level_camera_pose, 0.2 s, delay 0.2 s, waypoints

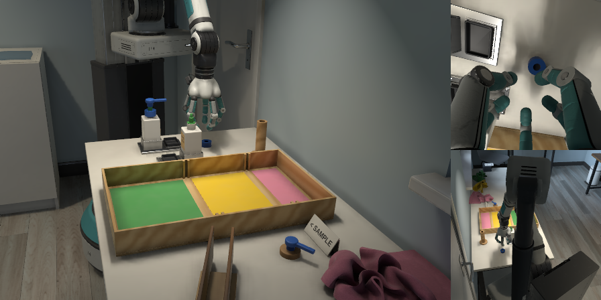R -54 452 1302, 0 100 0, 94 0 -35, 49, tips 0 -33 147, 31 -10 146, 19 26 147, -19 26 146, -32 -10 147. Base. Camera 543, 1 39 92, 100 -3 0
R486613576500600500594500465049t500500500i500500500m500500500r500500500l500500500 B500500500

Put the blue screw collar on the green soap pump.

R488624582500600500595500468050t500499500
